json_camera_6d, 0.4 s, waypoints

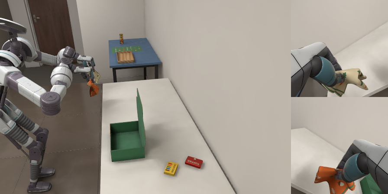R -433 -124 1944, 37 79 48, 92 -40 -6, 0, tips 21 46 155, 25 66 155, 9 56 79. L -475 -243 2166, 36 80 47, -92 39 5, 0, tips 22 -46 154, 26 -65 155, 9 -56 79. Base. Camera 1041, -3 -88 -47
{"right": {"position": [-0.433, -0.124, 1.944], "rotation": [-0.146, -0.461, 0.876, 0.917, -0.395, -0.055], "gripper": 0.000, "thumb": [0.021, 0.046, 0.155], "index": [0.025, 0.066, 0.155], "middle": [0.009, 0.056, 0.079]}, "left": {"position": [-0.475, -0.243, 2.166], "rotation": [0.146, 0.452, -0.880, -0.921, 0.388, 0.047], "gripper": 0.000, "thumb": [0.022, -0.046, 0.154], "index": [0.026, -0.065, 0.155], "middle": [0.009, -0.056, 0.079]}, "base": [0.000, 0.000, 0.000]}

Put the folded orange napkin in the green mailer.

{"right": {"position": [-0.433, -0.123, 1.944], "rotation": [-0.146, -0.461, 0.875, 0.917, -0.395, -0.055], "gripper": 0.000, "thumb": [0.022, 0.065, 0.149], "index": [0.027, 0.050, 0.149], "middle": [0.009, 0.056, 0.079]}, "left": {"position": [-0.475, -0.242, 2.166], "rotation": [0.146, 0.452, -0.880, -0.921, 0.388, 0.047], "gripper": 0.000, "thumb": [0.023, -0.062, 0.149], "index": [0.028, -0.051, 0.150], "middle": [0.009, -0.055, 0.079]}, "base": [0.005, -0.014, 0.000]}
